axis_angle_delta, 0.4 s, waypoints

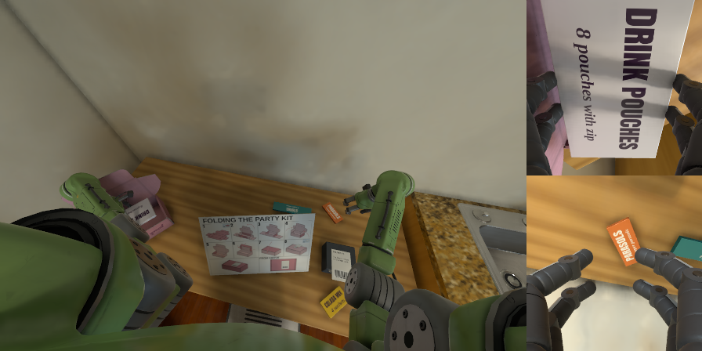R 498 -321 173, 17 4 -98, -22 98 0, 40, tips 19 -28 147, 18 28 147, -18 28 147, -18 -28 146. L 314 648 124, 0 0 -100, -67 -74 0, 109, tips 19 63 148, 18 -62 147, -18 -62 148, -18 63 147. Base. Camera 105 12 858, 59 10 -80, 16 -99 0

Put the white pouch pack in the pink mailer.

right position: 0.0 0.1 0.0; gripper: 4.0; index: 0.0 0.1 0.0; middle: 0.0 0.0 0.0; ring: 0.0 0.0 0.0
left position: 0.3 0.5 -7.6; gripper: 9.4; thumb: 0.0 -0.7 0.1; index: 0.0 1.3 0.2; middle: 0.0 1.4 0.2; ring: 0.0 -1.7 0.3
base: 0.0 0.0 0.0
